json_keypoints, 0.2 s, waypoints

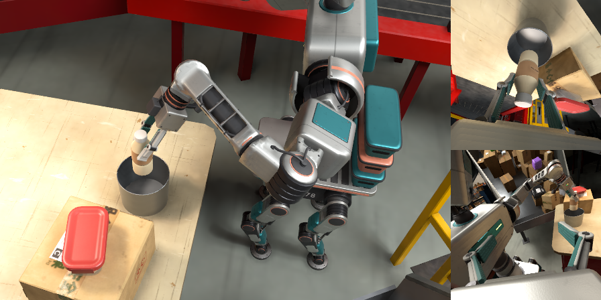R 389 -55 1213, -40 88 -25, 92 39 -11, 144. L 549 500 1044, 45 20 -87, -41 91 0, 55. Camera 270 1366 2142, 4 -63 -77, -98 -16 8
{"right": {"points": [437.6, -160.8, 1242.7, 314.4, -86.5, 1222.1, 464.5, -23.4, 1203.9]}, "left": {"points": [495.0, 475.9, 1148.7, 533.8, 534.2, 1044.3, 564.5, 466.0, 1044.4]}}

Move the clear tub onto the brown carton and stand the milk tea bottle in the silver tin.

{"right": {"points": [437.4, -161.1, 1242.7, 314.3, -86.8, 1222.2, 464.4, -23.7, 1204.0]}, "left": {"points": [494.3, 475.2, 1132.7, 535.1, 529.1, 1028.3, 561.8, 469.7, 1028.4]}}
